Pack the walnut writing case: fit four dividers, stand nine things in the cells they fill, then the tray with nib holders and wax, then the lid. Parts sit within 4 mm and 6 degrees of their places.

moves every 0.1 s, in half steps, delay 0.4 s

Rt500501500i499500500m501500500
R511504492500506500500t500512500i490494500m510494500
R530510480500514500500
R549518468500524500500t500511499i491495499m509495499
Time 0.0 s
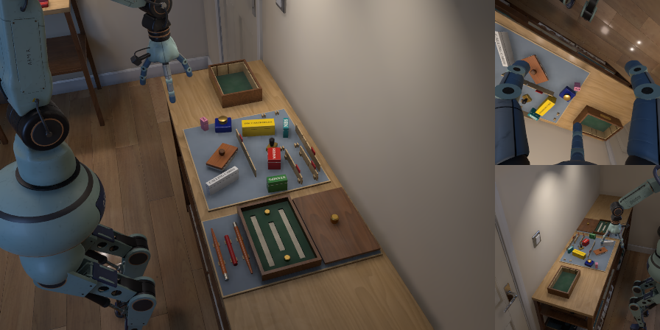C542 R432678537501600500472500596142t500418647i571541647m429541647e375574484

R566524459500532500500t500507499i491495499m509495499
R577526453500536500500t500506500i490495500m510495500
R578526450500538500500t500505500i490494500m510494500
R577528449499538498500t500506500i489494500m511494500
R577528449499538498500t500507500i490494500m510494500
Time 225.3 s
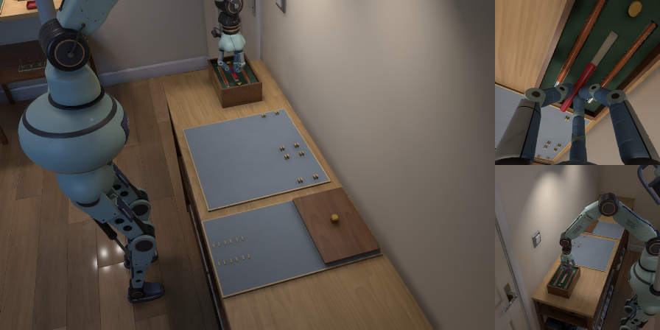C542 R477711616502600499596498528007t500485646i507506643m493507644e423589581

R500500500502498499500
hold
hold
R502506499501502502500
R503512496
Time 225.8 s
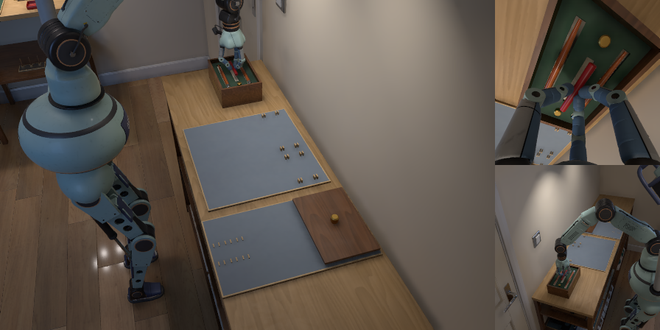C542 R477714623502600499596498529007t500485646i507506643m493507644e424593585

R503516496
R502516499
R500518500
R500518500
hold
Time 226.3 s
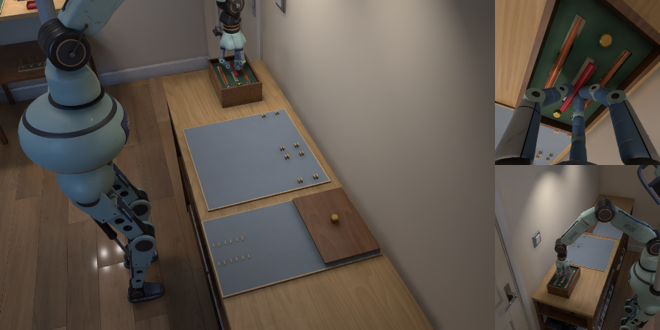C542 R477716623501600500596499528007t500485646i507506643m493507644e425593585

R500502500
hold
hold
Rt500507496i496496497m504495497
Rt500502498i502499500m498498500
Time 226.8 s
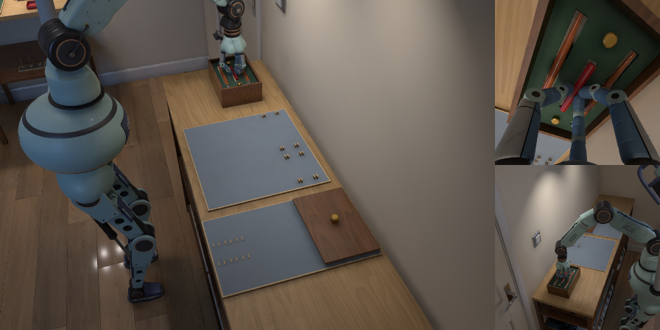C542 R477720623501600500596499528007t500485646i507507643m493507644e426596586

Rt500496500i508502502m491502502
Rt500495501i510504503m489504503
Rt500494501i510504503m489504503
Ri505502502m495503502
R500498500t500496501
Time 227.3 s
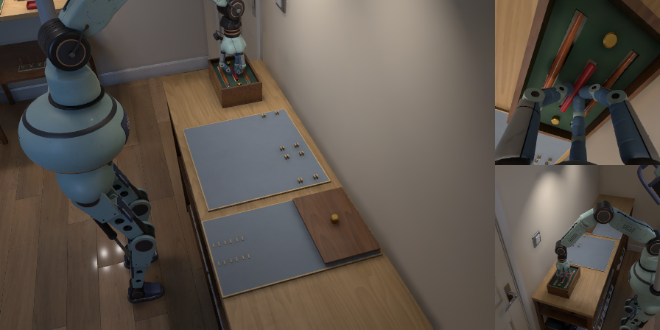C542 R477720623501600500596499528008t500485645i508507644m493507644e426596586

R500492500
R500482500t500500501m499500500
R500470500t500501500
R500472500
R500486500
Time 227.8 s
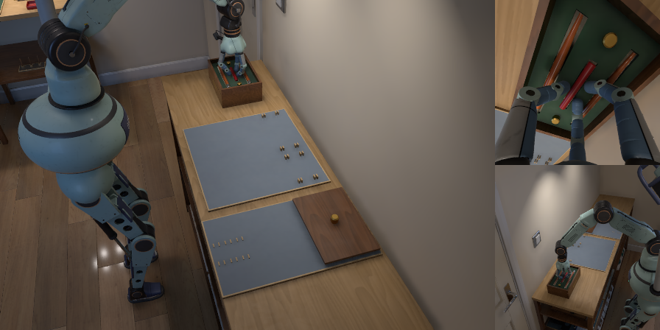C542 R477719623502600500596499528026t500478647i518510647m482510647e426595586

hold
hold
R509490482t500498500i502502500m498502500
R518480461
R528482436t500498500m498501500
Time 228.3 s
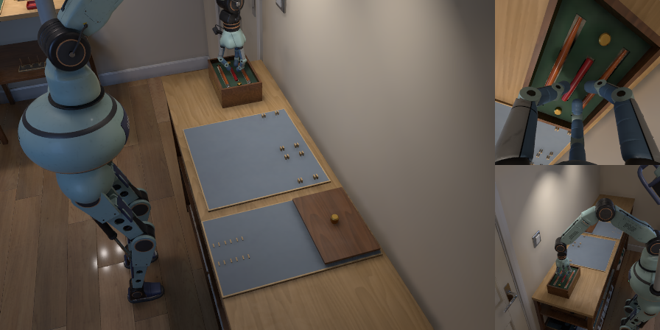C542 R477714623502600500596498528026t500479647i518510647m482510647e424592585

R537492415
R544498407i501500500
R545500404
R543500405
R544500403
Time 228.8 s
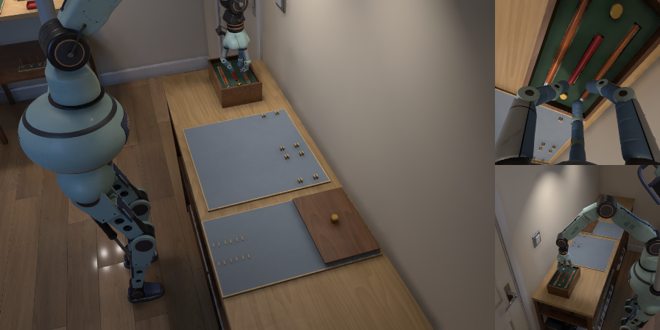C542 R483711610502600500596498528030t500477647i520512647m480512647e426589577

R544500403
R543500405
R545500404
R544500407
R545500404
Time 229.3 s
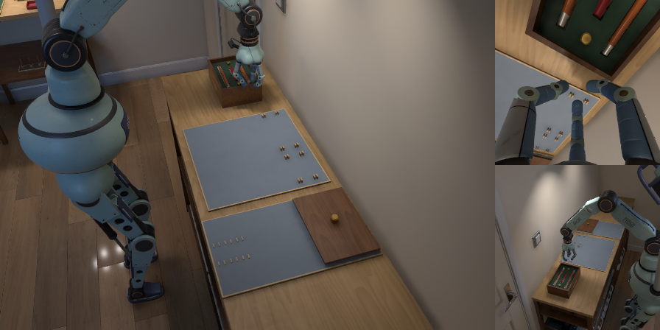C542 R494711586501600500596499529031t500477647i520512647m480511647e431590567

R543500405
R543500405
R545500404
R545500404
R545500404
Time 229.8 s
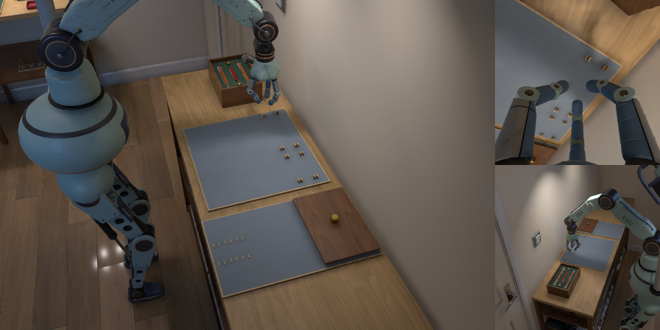C542 R507711557501600500596499528031t500477647i520512647m480511647e438594551

R544500407
R545500404
R545502404500498500500
R542502408
R536500422
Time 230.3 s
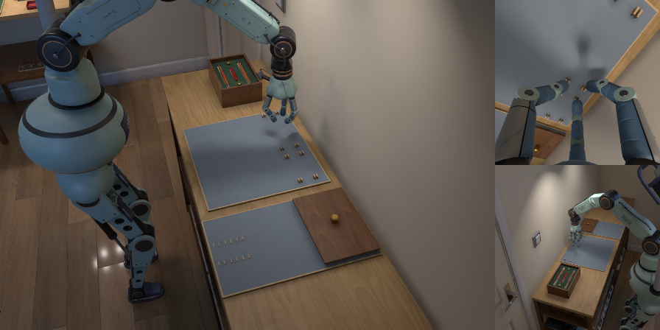C542 R520710531501600500596499528031t500477647i520512647m480511647e444603537

R527500443
R515500472
R504500491
hold
hold
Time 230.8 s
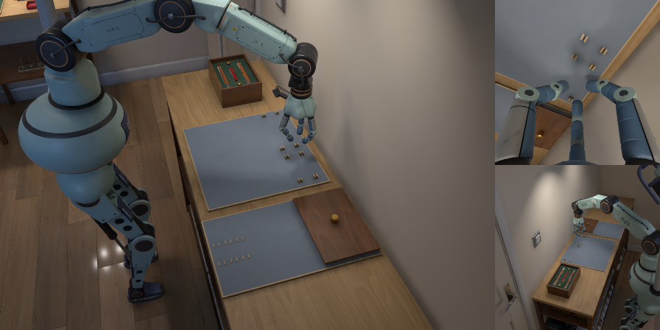C542 R529710510500600500596500529031t500477647i520512647m480511647e449616527

hold
B500498500
B500494500
B500489500
B500484500
B499479500
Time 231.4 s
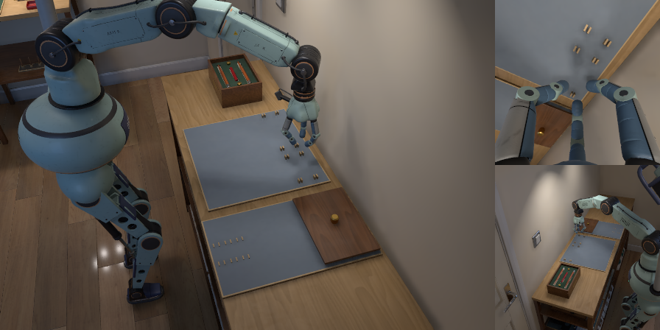C542 R530710507501600500596499529031t500477647i520512647m480511647e449619525

B499476500
B500472500
B500470500
R502502499 B499467501
B499466501
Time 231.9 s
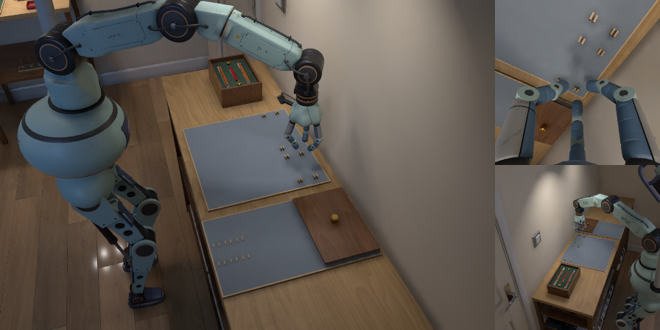C542 R532710501501600499596499529031t500477647i520512647m480511647e451619519

B499464500
B500463500
B500463500
B499464500
B499464500
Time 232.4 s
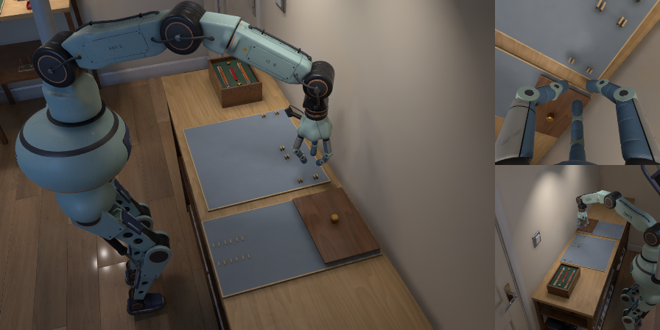C542 R537711483501600500596499529031t500477647i520512647m480511647e457619498

B499467500
B499469500
B500471500
B500474501
B500478500
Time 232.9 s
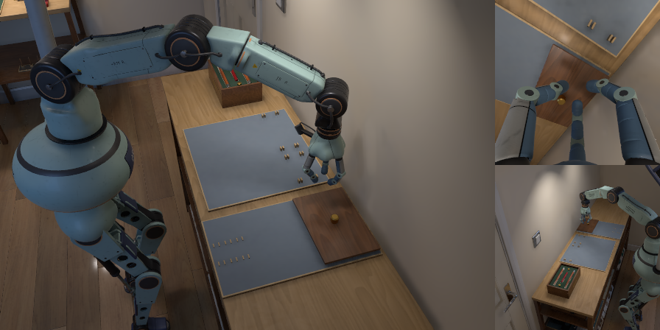C542 R543711463501600500596499529031t500477647i520512647m480511647e462619479

B500481500
B500486500
B499491500
B499495500
hold
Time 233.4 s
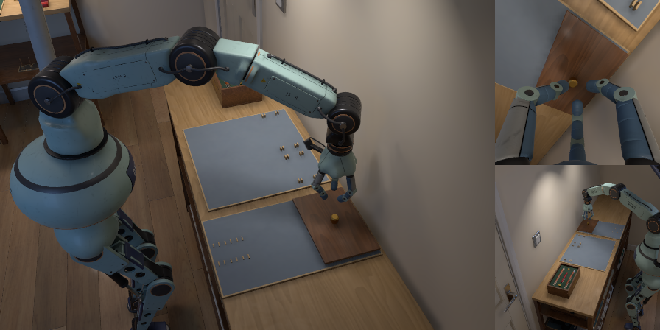C542 R547711451501600500596499529031t500477647i520512647m480511647e466619469

hold
R503502501
R508512503
R512524505
R509538504
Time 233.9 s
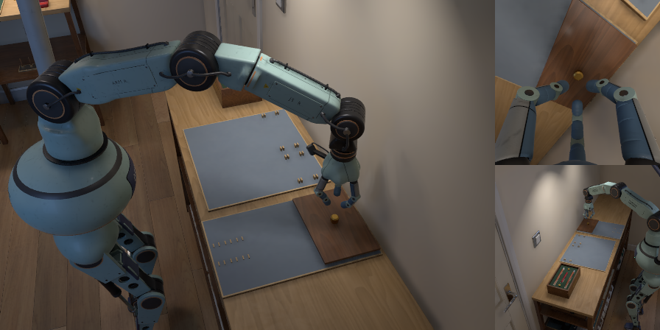C542 R548711446501600500596499529031t500477647i520512647m480511647e467619464

R504544500
R502542499
R500536500
R500520500
hold
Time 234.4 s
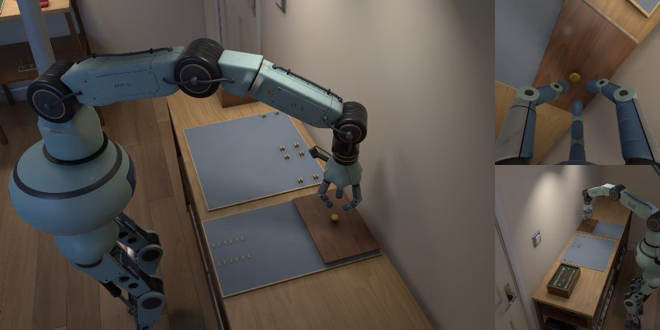C542 R550717447501600500596500529031t500477647i520512647m480511647e469627464

R500500500
hold
R500502500
R496512497498502501500
R493524495
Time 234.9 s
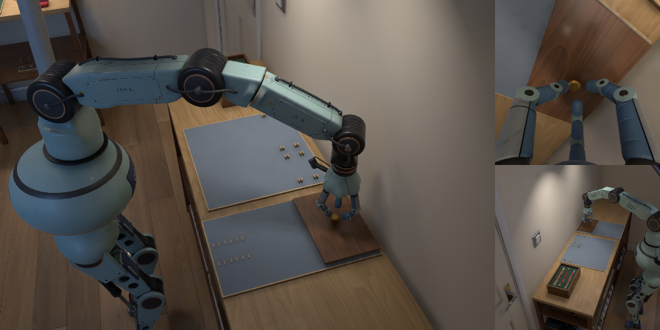C542 R550723447501600500596499529031t500477647i520512647m480511647e469630464

R494532497498500501500
R496530497
R500518500
hold
hold
R500500500
